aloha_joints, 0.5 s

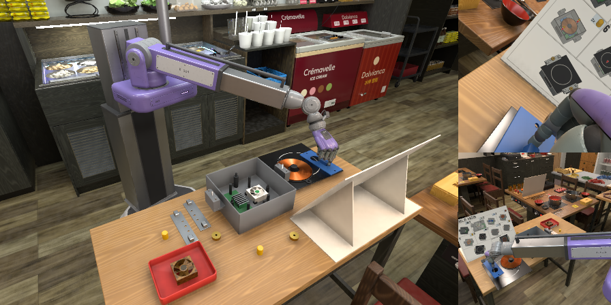R joints -26 78 243 -30 -52 54, 797 303 40, 0 0 -100, 97 -25 0, 13, tips 15 21 122, 15 65 123, 7 32 73, -8 28 67, -16 30 58. Torso joints 706. Base. Camera 1161 -621 668, -59 60 -54, 71 70 0
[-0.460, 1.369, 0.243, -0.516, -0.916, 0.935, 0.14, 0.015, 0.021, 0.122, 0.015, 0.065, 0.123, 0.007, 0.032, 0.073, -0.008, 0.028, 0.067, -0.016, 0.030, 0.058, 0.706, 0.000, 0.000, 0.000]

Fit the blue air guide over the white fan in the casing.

[-0.427, 1.466, 0.212, -0.563, -1.105, 1.082, 0.00, 0.017, 0.039, 0.118, 0.018, 0.047, 0.118, 0.007, 0.033, 0.070, -0.008, 0.028, 0.063, -0.016, 0.031, 0.058, 0.706, 0.000, 0.000, 0.000]
